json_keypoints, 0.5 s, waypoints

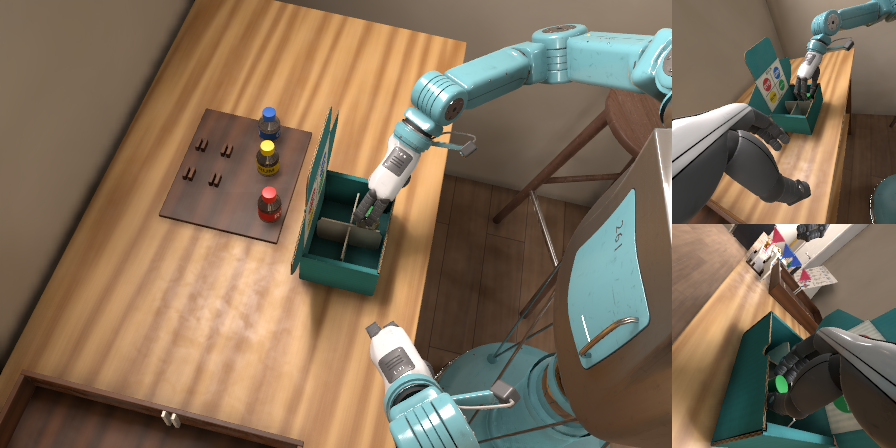R 460 -151 75, 20 9 -98, 42 89 17, 25, tips 15 27 125, 21 66 126, 4 67 125. L 394 156 203, -26 -22 -94, -65 76 0, 57, tips 15 -11 125, 21 -83 126, 4 -83 125. Base. Camera 506 438 997, 1 -51 -86, -99 -15 7
{"right": {"points": [436.2, -161.3, 192.0, 450.3, -170.8, 71.1, 469.6, -130.5, 78.7], "thumb": [14.8, 26.6, 124.5], "index": [21.4, 66.4, 125.7], "middle": [4.0, 67.4, 125.4]}, "left": {"points": [425.5, 182.2, 315.7, 369.4, 185.3, 202.9, 419.0, 126.6, 202.8], "thumb": [15.2, -10.9, 124.7], "index": [21.1, -82.7, 125.7], "middle": [4.2, -82.7, 125.4]}, "base": [0.0, 0.0, 0.000]}

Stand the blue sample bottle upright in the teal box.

{"right": {"points": [435.9, -162.9, 212.1, 449.2, -174.3, 90.9, 470.2, -130.3, 99.1], "thumb": [14.8, 23.9, 124.5], "index": [21.3, 69.4, 125.7], "middle": [4.1, 69.6, 125.4]}, "left": {"points": [425.5, 182.2, 315.8, 369.3, 185.3, 203.0, 419.0, 126.5, 202.9], "thumb": [15.3, -10.5, 124.7], "index": [21.0, -82.9, 125.7], "middle": [4.2, -82.5, 125.3]}, "base": [0.0, -0.1, 0.000]}
